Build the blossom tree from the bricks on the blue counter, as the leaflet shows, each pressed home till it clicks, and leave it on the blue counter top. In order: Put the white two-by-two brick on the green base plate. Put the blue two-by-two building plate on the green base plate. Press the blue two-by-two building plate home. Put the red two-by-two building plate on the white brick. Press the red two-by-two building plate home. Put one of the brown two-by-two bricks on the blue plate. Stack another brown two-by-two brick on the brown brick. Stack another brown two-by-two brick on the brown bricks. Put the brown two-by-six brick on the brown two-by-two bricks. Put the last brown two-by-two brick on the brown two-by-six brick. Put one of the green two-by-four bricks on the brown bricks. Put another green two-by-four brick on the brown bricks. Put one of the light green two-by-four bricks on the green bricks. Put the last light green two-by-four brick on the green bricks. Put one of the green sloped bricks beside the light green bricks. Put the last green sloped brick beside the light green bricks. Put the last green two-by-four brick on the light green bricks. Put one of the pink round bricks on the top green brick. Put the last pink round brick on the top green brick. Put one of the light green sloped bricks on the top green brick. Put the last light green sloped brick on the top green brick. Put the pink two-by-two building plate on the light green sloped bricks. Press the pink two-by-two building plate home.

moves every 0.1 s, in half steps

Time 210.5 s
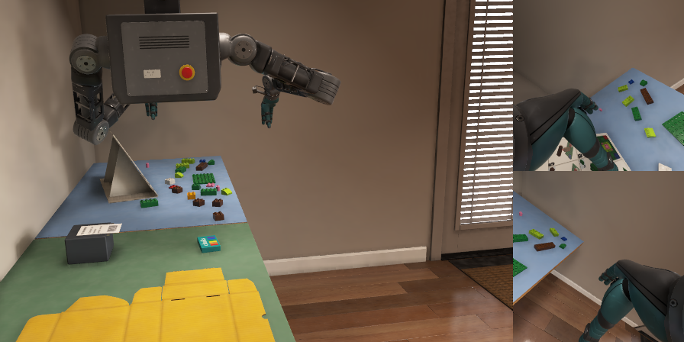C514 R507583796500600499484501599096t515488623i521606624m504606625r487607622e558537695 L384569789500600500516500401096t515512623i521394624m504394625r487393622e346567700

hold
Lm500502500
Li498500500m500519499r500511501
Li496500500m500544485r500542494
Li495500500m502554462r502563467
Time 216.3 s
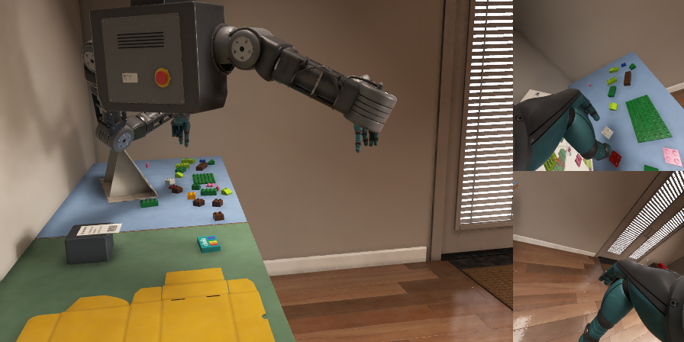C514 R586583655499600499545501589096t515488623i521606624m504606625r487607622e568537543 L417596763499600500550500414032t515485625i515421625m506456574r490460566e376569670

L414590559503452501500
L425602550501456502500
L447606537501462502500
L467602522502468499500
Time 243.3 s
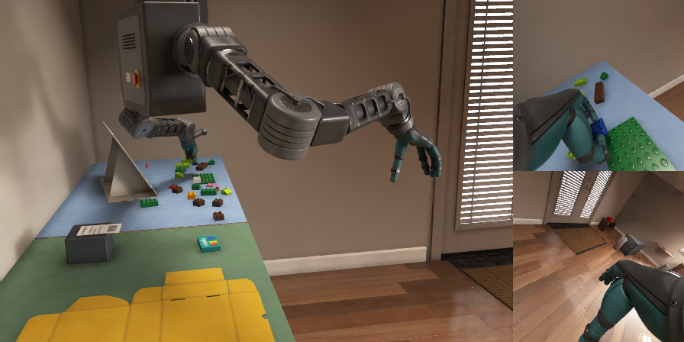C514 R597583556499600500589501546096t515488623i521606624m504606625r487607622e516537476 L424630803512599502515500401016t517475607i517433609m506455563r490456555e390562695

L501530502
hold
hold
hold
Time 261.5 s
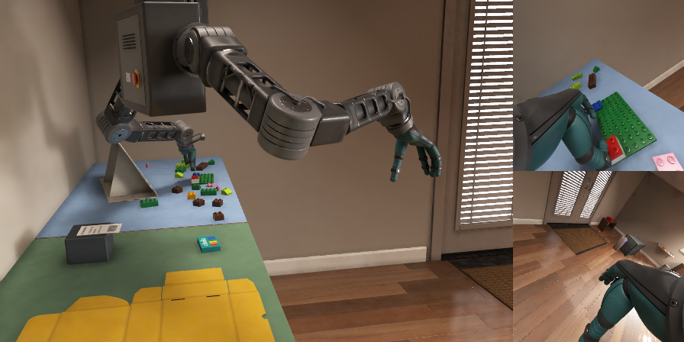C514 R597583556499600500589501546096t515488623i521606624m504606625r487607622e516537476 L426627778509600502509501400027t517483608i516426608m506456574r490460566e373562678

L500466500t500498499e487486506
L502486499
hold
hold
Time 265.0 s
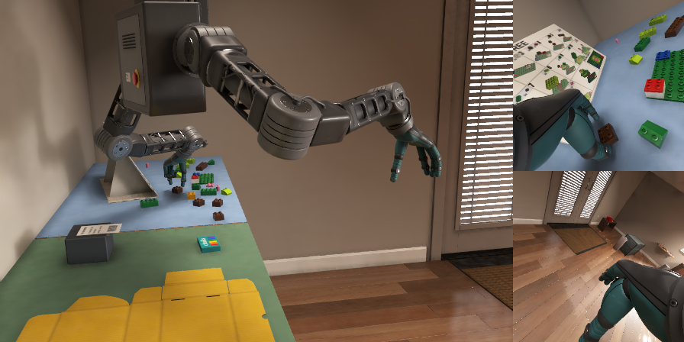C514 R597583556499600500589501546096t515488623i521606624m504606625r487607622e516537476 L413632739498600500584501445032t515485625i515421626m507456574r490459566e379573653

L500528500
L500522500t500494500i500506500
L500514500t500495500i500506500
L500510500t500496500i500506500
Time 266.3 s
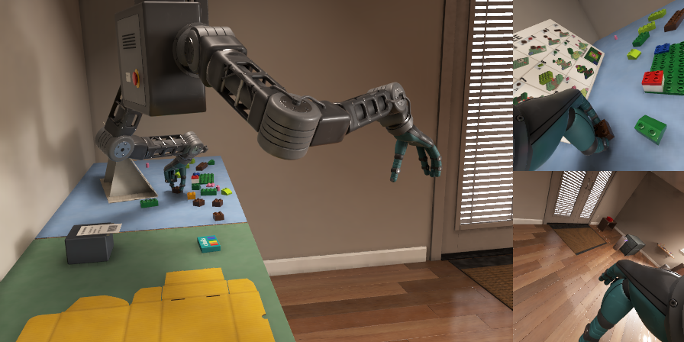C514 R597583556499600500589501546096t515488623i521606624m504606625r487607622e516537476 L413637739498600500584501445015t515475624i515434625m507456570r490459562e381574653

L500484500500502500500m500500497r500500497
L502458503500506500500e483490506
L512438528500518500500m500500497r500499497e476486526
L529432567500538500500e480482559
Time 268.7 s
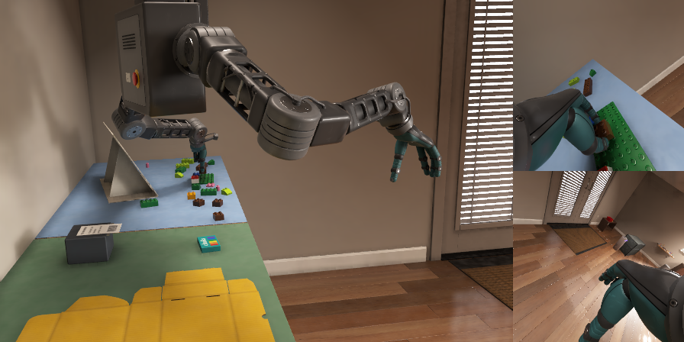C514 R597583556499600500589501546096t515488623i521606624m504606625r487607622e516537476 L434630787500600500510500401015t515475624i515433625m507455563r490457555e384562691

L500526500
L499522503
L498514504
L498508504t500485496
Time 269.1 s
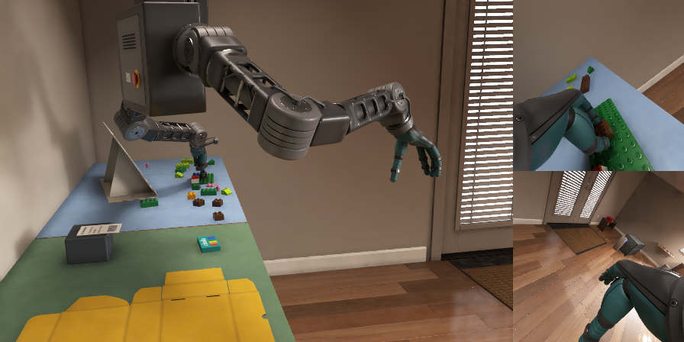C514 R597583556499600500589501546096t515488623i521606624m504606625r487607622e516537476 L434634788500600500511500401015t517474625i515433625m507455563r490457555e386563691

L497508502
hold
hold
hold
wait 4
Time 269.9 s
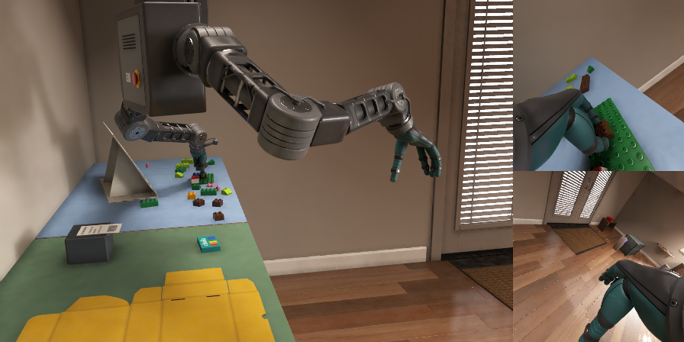C514 R597583556499600500589501546096t515488623i521606624m504606625r487607622e516537476 L434635788500600500511500401015t516475625i515434625m507455563r490457555e386563691

L497504499500502500500t502475492i504524492m500500501r500500501
L497504499500506500500t503463485i506535484
L496504500t503461483i506537482
Lt504461483i506537482m500500499
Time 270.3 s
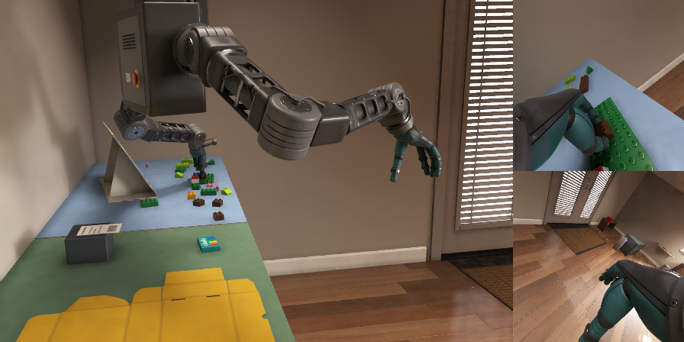C514 R597583556499600500589501546096t515488623i521606624m504606625r487607622e516537476 L433635788500600500508500400014t516474624i516434625m507455564r490457556e385563691

L497504499e498494504
L498508497
L497514495
L498520492
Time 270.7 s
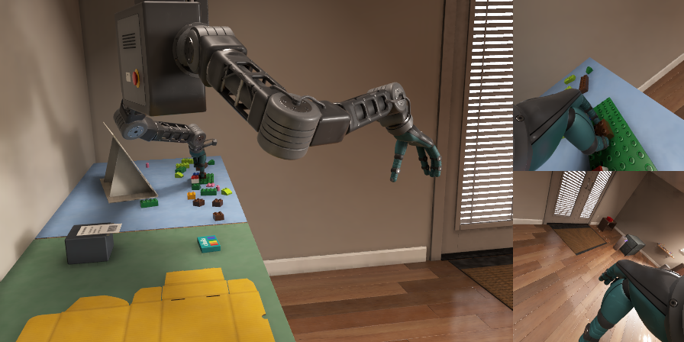C514 R597583556499600500589501546096t515488623i521606624m504606625r487607622e516537476 L433635788500600500508500400014t516473624i515434625m507455563r490457556e385562691

L497526488
L496526486
L496526486
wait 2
L497518490t502480494i504521494
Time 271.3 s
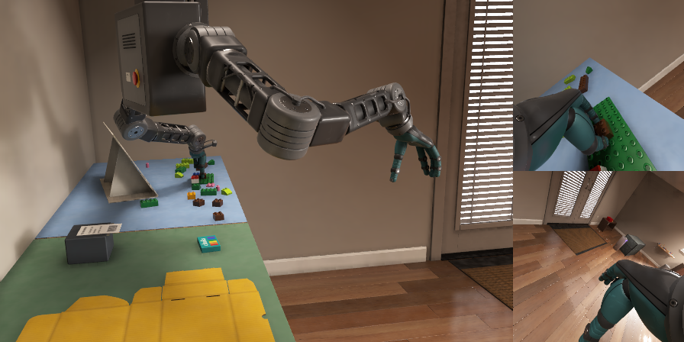C514 R597583557499600500589501546096t515488623i521606624m504606625r487607622e516537476 L434636788501600501508501400014t516473624i515434625m507455563r490457556e385563690

L499510494t501500500i500501500
L498506497t500502500i500498500
L500500500t500504500i500496500
L501496502t500510500i500491500m500501503r500501502
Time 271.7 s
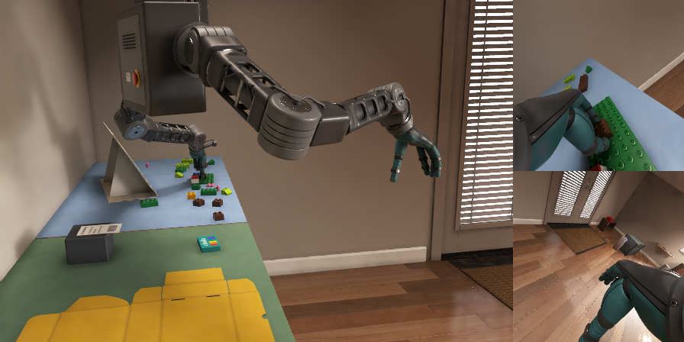C514 R597583556499600500589501546096t515488623i521606624m504606625r487607622e516537476 L433636788500600500508500400018t516476624i515430626m507455563r490457556e385562691

L501490502t500503500i500498500m500501505r500502504
L503468501500502500500t499508500i500493500m500501507r500502506
L500442493500508500500t499504500m499500506r500501506
L502424457500532500500m499500505r500500505
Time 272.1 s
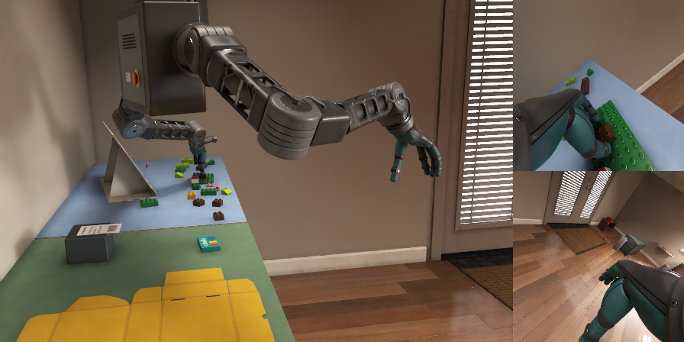C514 R597583556499600500589501546096t515488623i521606624m504606625r487607622e516537476 L434630788500600500506500400030t515484624i515422626m507457570r490460563e383561691

L505422415500558500500m500500504r500500503
L507440384498574501500
L510460374498580501500e398420464
L510478374498582501500r500500501e415424465
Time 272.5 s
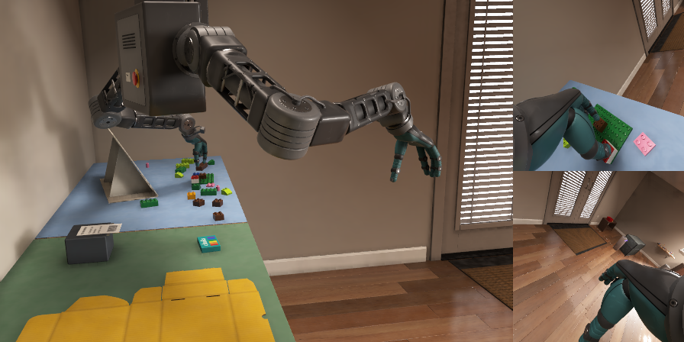C514 R597583556499600500589501546096t515488623i521606624m504606625r487607622e516537476 L435617768499600500462500408032t515485624i515421626m507457574r490460565e363549684

L509486375499582498500e436442460
L508492378499580498500e454462455
L508496383499580498500e465472458
L509498384497580499500e476484461
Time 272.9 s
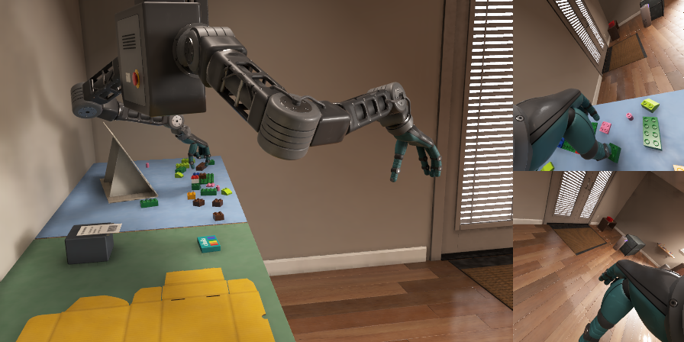C514 R597583556499600500589501546096t515488623i521606624m504606625r487607622e516537476 L437615744499600501419500442032t515485624i515421626m507457574r490460566e352539675

L509498384497582499500e486502457
L509502380497582499500e495520449
L508506378499582498500e503534444
L509512373499582498500e514546438
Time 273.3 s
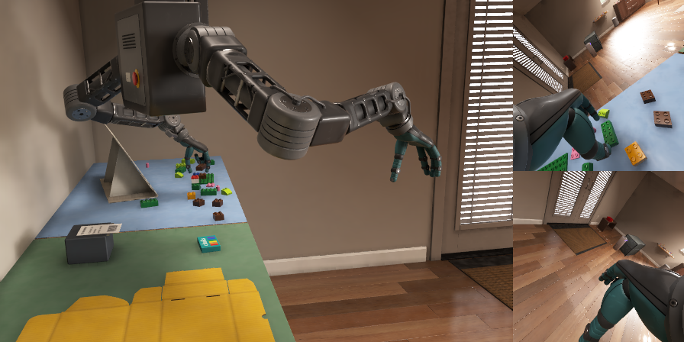C514 R597583556499600500589501546096t515488623i521606624m504606625r487607622e516537476 L439615720499600501400499494032t515485624i515421626m507457574r490460566e350542665

L510520370497580499500e522552440
L511536379497574499500e519538465
L509550396497564499500
L505556436498544501500
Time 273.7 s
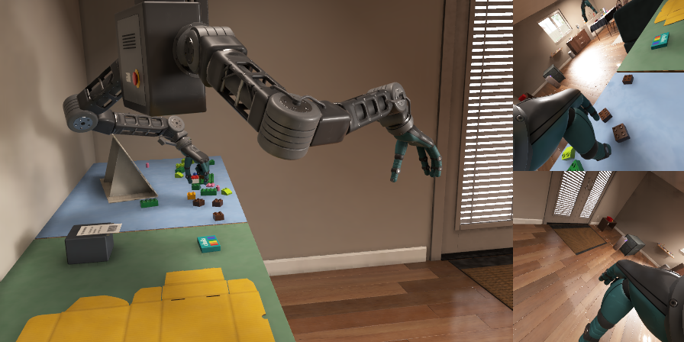C514 R597583556499600500589501546096t515488623i521606624m504606625r487607622e516537476 L441620699500600500408500539032t515485624i515421626m507457574r490460566e353549658

L502548473498522501500
L501530495
L499512498
hold
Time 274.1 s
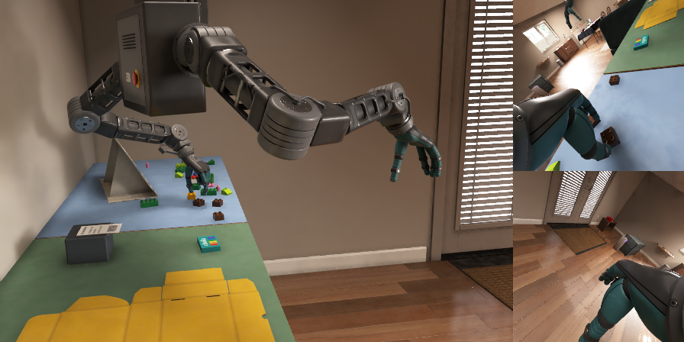C514 R597583556499600500589501546096t515488623i521606624m504606625r487607622e516537476 L441628693500600499414500552032t515485624i515421626m507457574r490460566e355550660

hold
hold
L501510502499502498500
L501522502501502497500
L501530502
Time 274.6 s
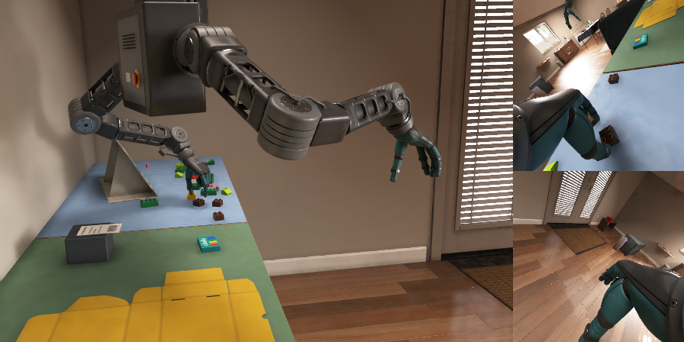C514 R597583556499600500589501546096t515488623i521606624m504606625r487607622e516537476 L442631693501600499415501553032t515485624i515421626m507457574r490460566e355551660

L498532501t500495500i500505500
L498528501
L500522500t500495500i500506500
L500516500t500496500i500507500
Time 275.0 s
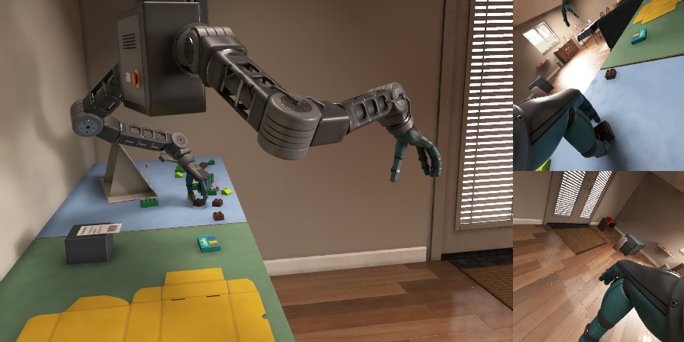C514 R597583556499600500589501546096t515488623i521606624m504606625r487607622e516537476 L441636693501600499415501552024t515480624i515427626m507457574r490460566e357553660

L500510500t500496500i500506500
Lt500496500i500507500
Lt500496500i500507500
Lt500496500i500507500
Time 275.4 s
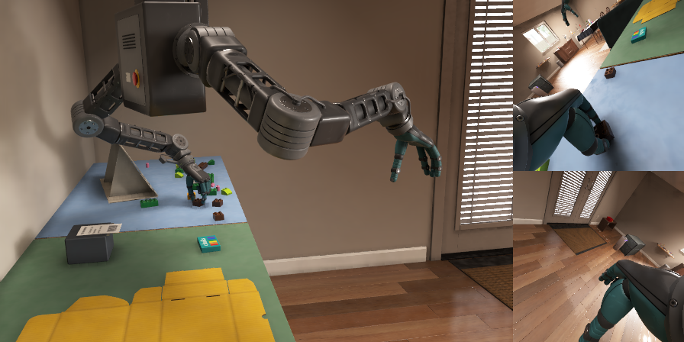C514 R597583556499600500589501546096t515488623i521606624m504606625r487607622e516537476 L441637693501600500415501552017t515477625i515433626m507457574r490460566e357554660

Lt500496499i500505498
Lt501490498i502510497m500500498r500500497
Lt501485496i502514495m500500497
Lt501484496m500500497r500500497
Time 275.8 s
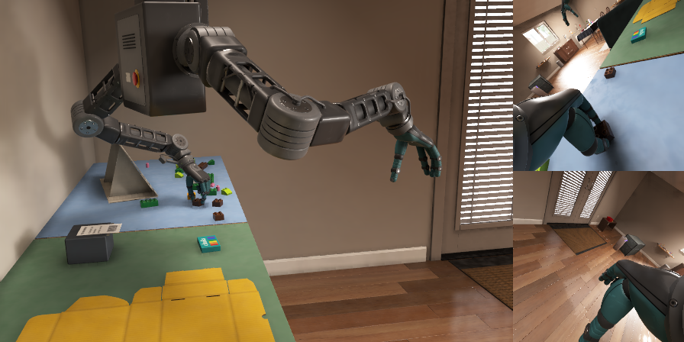C514 R597583556499600500589501546096t515488623i521606624m504606625r487607622e516537476 L441637693501600500415501552016t515477624i515435626m507457572r490459564e357554660

Lt501484496i502515495m500500497r500500497
Lm500500497r500500497
L501486502m500500497r500500497
L500460504
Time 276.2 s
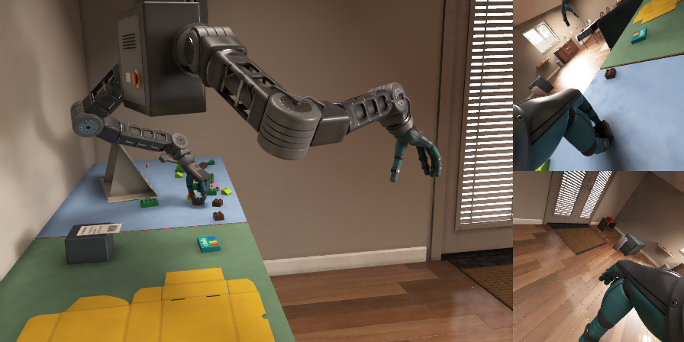C514 R597583556499600500589501546096t515488623i521606624m504606625r487607622e516537476 L441635693501600500415501552016t515476624i515435625m507456568r490459560e357553660

L497440530500494500500m500500497r500499497
L494432571500486500500
L492440610500478500500m500500497r500499498
L493454631500476500500
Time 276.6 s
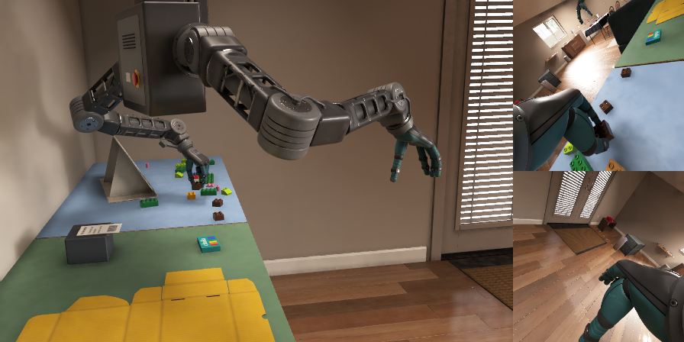C514 R597583556499600500589501546096t515488623i521606624m504606625r487607622e516537476 L440623709501600500410501543016t515476624i515435625m507456565r490458557e356550664

L490468637500474500500m500499498r500499498
L491476639500472500500
L490482642500470500500
L492486641500470500500
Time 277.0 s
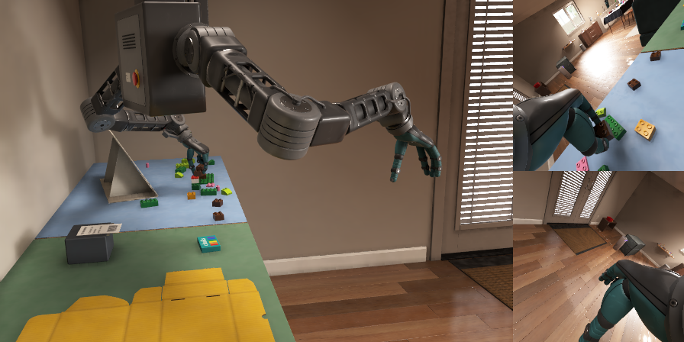C514 R597583556499600500589501546096t515488623i521606624m504606625r487607622e516537476 L438618737501600499403502525016t515476624i515435625m507455563r490457556e361552676

L492488641500472500500
L490490642503472501500
L491494643503472501500
L492498641503474501500
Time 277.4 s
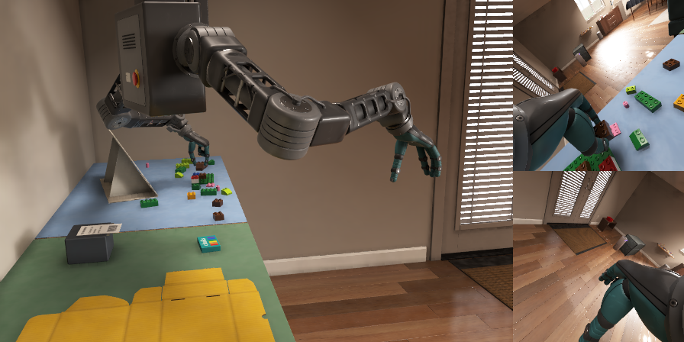C514 R597583556499600500589501546096t515488623i521606624m504606625r487607622e516537476 L436617762502600499400502508016t515476624i515435625m507455563r490457555e371552690

L493506635501476502500
L493516624501480502500
L495526592503484501500
L497536549503492501500
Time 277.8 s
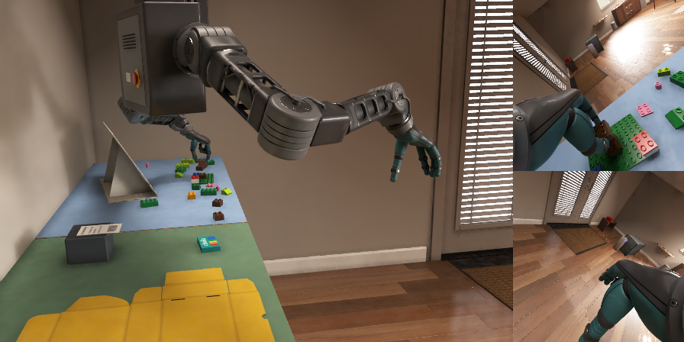C514 R597583556499600500589501546096t515488623i521606624m504606625r487607622e516537476 L435619787502600500400502492016t515476624i515435625m507455563r490457555e386550705

L498536513
L500522500
hold
hold
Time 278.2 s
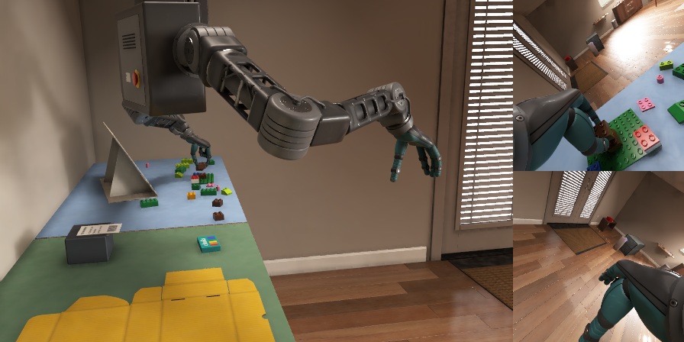C514 R597583556499600500589501546096t515488623i521606624m504606625r487607622e516537476 L434623788501600500400501493016t515476624i515435625m507455563r490457555e390550707

hold
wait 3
L497508499500498500500
L497518499499498503500
L497526499
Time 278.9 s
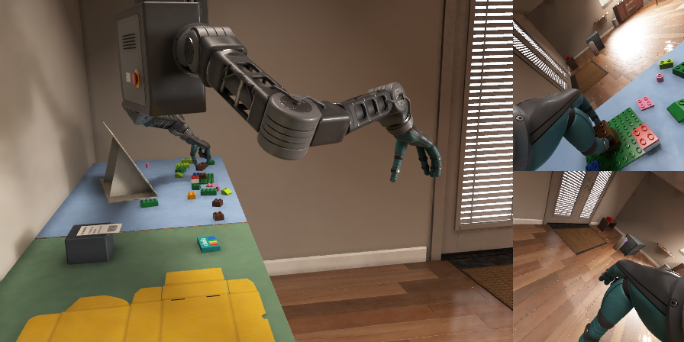C514 R597583556499600500589501546096t515488623i521606624m504606625r487607622e516537476 L434624788501600500400501492016t515476624i515435625m507455563r490457555e390551707

L500526500
L503520501
L504514502
L504510502
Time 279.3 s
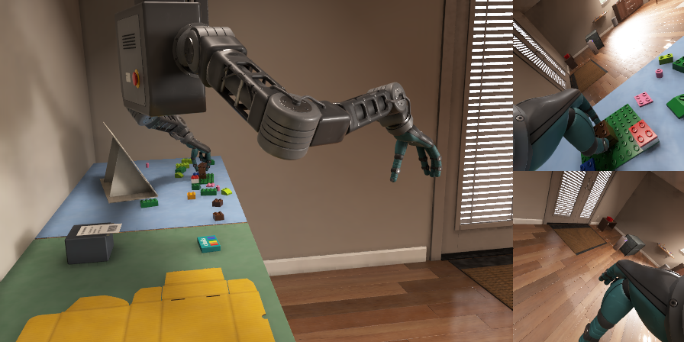C514 R597583556499600500589501546096t515488623i521606624m504606625r487607622e516537476 L434629788500600500400500492016t515476624i515435625m507455563r490457555e393552708

L503510501
hold
hold
hold
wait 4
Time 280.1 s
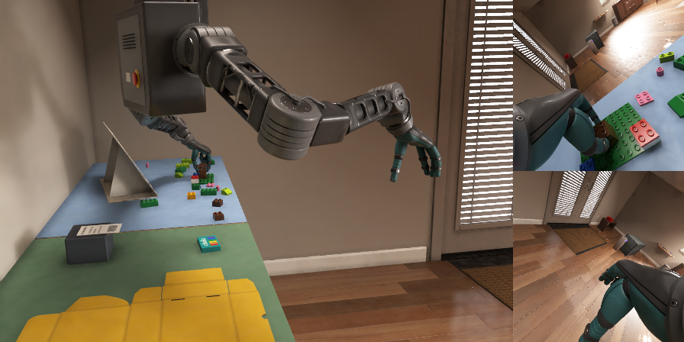C514 R597583556499600500589501546096t515488623i521606624m504606625r487607622e516537476 L435630788500600500400500492016t515476624i515435625m507455563r490457555e394552708

L499508498t501475492i504524491r500500501
L499514494t503463485i507535484
L498518492t503461484i507537482
L498522489
